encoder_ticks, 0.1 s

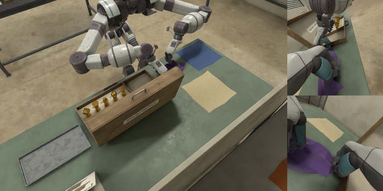R joints 114 55 -78 125 52 -76 62, 705 -144 20, 2 1 -100, 99 17 2, 0, tips 20 54 150, 30 68 154, 6 64 151. L joints 107 46 -67 125 77 -68 12, 614 13 47, 0 0 -100, -44 90 0, 0, tips 21 -53 150, 31 -64 153, 6 -67 152. Torso joints 276. Base. Camera 1421 -769 1056, -51 33 -79, 58 81 -4
3340,2673,1158,3465,2639,1187,2749,0,20,54,150,30,68,154,6,64,151,3270,2571,1283,3469,2922,1270,2187,0,21,-53,150,31,-64,153,6,-67,152,276,0,0,2048

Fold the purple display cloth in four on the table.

3342,2671,1159,3465,2643,1183,2747,0,24,70,144,29,53,148,6,61,150,3279,2570,1284,3465,2932,1268,2183,0,24,-69,144,30,-52,147,7,-63,150,276,0,0,2048
